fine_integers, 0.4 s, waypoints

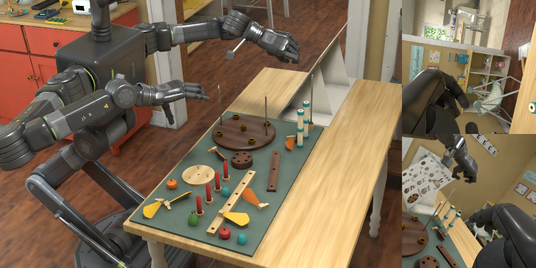R 405 -129 262, 24 46 -86, 55 66 51, 96, tips 15 -12 123, 21 106 124, 4 106 125, -13 107 122, -28 104 102. L 616 210 285, 47 49 -73, -85 47 -24, 11, tips 17 -27 106, 18 -63 107, 6 -43 74, -10 -40 66, -21 -39 59. Base. Camera 1084 -1247 955, -42 74 -52, 89 45 -8
40493,-12937,26186,9675,27855,8098,9600,1495,-1204,12306,2111,10565,12424,395,10633,12532,-1254,10669,12163,-2815,10436,10223,61560,20992,28481,-13098,20125,2102,1129,1680,-2658,10590,1801,-6252,10655,630,-4323,7351,-1026,-3998,6592,-2150,-3907,5925,0,0,0

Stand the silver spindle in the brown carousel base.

40479,-12947,26182,9677,27856,8098,9600,1492,-1200,12307,2112,10562,12425,393,10631,12533,-1256,10666,12164,-2816,10434,10224,62979,23732,23387,-9210,18150,4147,976,1780,-2858,10590,1750,-6379,10770,630,-4323,7451,-1027,-3999,6547,-2139,-3907,5977,2,-4,0
